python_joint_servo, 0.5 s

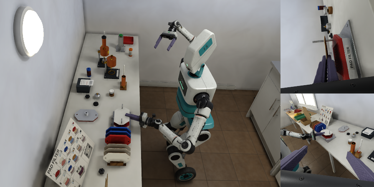R joints 92 131 -54 109 -24 91 -30, 228 -407 390, 55 67 -50, 62 -73 -28, 128. L joints 41 47 -75 112 -40 -33 9, 565 64 81, 85 -51 -11, -13 1 -99, 3. Torso joints 311. Base. Camera 755 1380 1553, -15 -72 -68, -99 14 7
right.servo_j([1.606, 2.279, -0.946, 1.906, -0.413, 1.593, -0.524])
right.gripper.move(0.128)
left.servo_j([0.711, 0.817, -1.315, 1.958, -0.696, -0.570, 0.150])
left.gripper.move(0.003)
torso.move(0.311)
base.move(0.000, 0.000, 0.000)

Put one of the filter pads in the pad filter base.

left.servo_j([0.735, 0.814, -1.345, 1.945, -0.608, -0.568, 0.116])
left.gripper.move(0.000)
